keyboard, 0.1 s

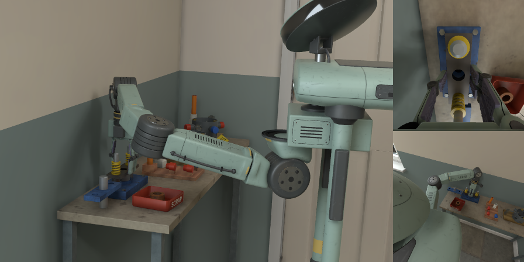R -209 524 1977, 0 100 0, 97 0 -26, 47. Base. Camera 600, 1 20 98, 100 -4 0

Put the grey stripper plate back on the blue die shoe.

> f1 x10
